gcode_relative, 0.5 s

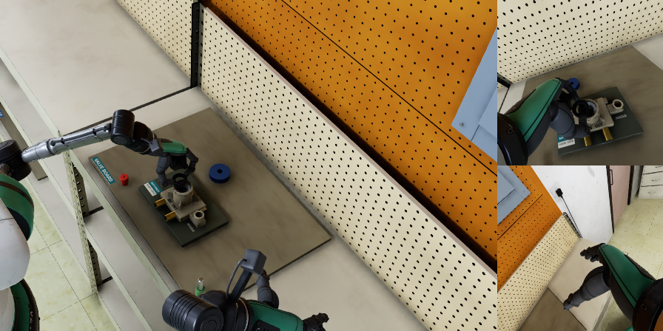R 550 -150 433, 44 70 -56, 70 -66 -28, 96, tips 15 -12 123, 21 106 124, 4 106 125, -13 107 122, -28 104 102. L 447 387 106, 15 -32 -93, -87 -50 3, 20, tips 16 -22 107, 17 -70 108, 6 -45 64, -10 -43 57, -22 -42 52. Base. Camera 321 -584 1261, 20 64 -74, 98 -20 8

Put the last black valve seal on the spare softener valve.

T2 G91 G1 X1.7 Y-3.9 Z-1.9 A0.0 B0.0 C0.0 S4.7
T2 M100 (middle) 0.0 0.0 1.2
